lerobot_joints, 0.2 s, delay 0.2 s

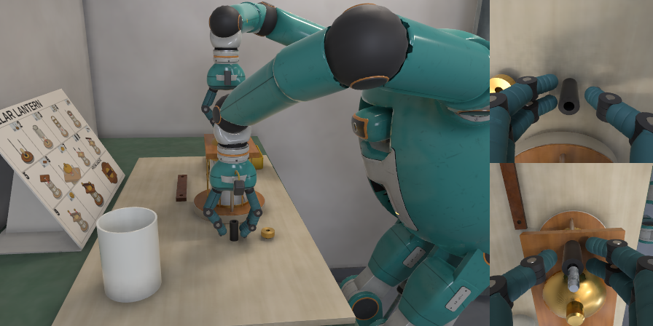R joints 129 53 -89 98 -69 84 69, 488 -70 202, 0 -1 -100, -100 -2 0, 27, tips 0 -23 145, 12 22 146, -12 22 146. L joints 116 59 -102 105 -83 65 67, 490 149 38, 0 0 -100, 100 1 0, 26, tips 0 22 145, 12 -21 147, -12 -21 147. Torso joints 410. Base. Camera 549 830 403, -11 -94 -31, -99 11 1
{"right_j1.pos": 129.1, "right_j2.pos": 53.1, "right_j3.pos": -88.9, "right_j4.pos": 97.8, "right_j5.pos": -69.3, "right_j6.pos": 84.4, "right_j7.pos": 69.1, "right_grip.pos": 22, "right_thumb_x.pos": 0.0, "right_thumb_y.pos": -22.6, "right_thumb_z.pos": 145.4, "right_index_x.pos": 11.5, "right_index_y.pos": 21.8, "right_index_z.pos": 146.4, "right_middle_x.pos": -11.5, "right_middle_y.pos": 21.8, "right_middle_z.pos": 146.5, "left_j1.pos": 116.3, "left_j2.pos": 59.3, "left_j3.pos": -102.4, "left_j4.pos": 104.7, "left_j5.pos": -83.0, "left_j6.pos": 65.2, "left_j7.pos": 67.3, "left_grip.pos": 20, "left_thumb_x.pos": 0.0, "left_thumb_y.pos": 21.7, "left_thumb_z.pos": 145.2, "left_index_x.pos": 11.5, "left_index_y.pos": -20.7, "left_index_z.pos": 146.5, "left_middle_x.pos": -11.5, "left_middle_y.pos": -21.2, "left_middle_z.pos": 146.8, "t1.pos": 410.2, "forward.pos": 0.0, "left.pos": 0.0, "turn_left.pos": 0.0}

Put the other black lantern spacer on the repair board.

{"right_j1.pos": 129.1, "right_j2.pos": 53.1, "right_j3.pos": -88.9, "right_j4.pos": 97.8, "right_j5.pos": -69.3, "right_j6.pos": 84.4, "right_j7.pos": 69.0, "right_grip.pos": 14, "right_thumb_x.pos": 0.0, "right_thumb_y.pos": -17.6, "right_thumb_z.pos": 145.4, "right_index_x.pos": 11.5, "right_index_y.pos": 17.8, "right_index_z.pos": 146.4, "right_middle_x.pos": -11.5, "right_middle_y.pos": 16.8, "right_middle_z.pos": 146.5, "left_j1.pos": 116.3, "left_j2.pos": 59.3, "left_j3.pos": -102.4, "left_j4.pos": 104.7, "left_j5.pos": -83.0, "left_j6.pos": 65.2, "left_j7.pos": 67.3, "left_grip.pos": 22, "left_thumb_x.pos": 0.0, "left_thumb_y.pos": 22.8, "left_thumb_z.pos": 145.1, "left_index_x.pos": 11.5, "left_index_y.pos": -22.1, "left_index_z.pos": 146.5, "left_middle_x.pos": -11.5, "left_middle_y.pos": -21.6, "left_middle_z.pos": 146.7, "t1.pos": 410.2, "forward.pos": 0.0, "left.pos": 0.0, "turn_left.pos": 0.0}
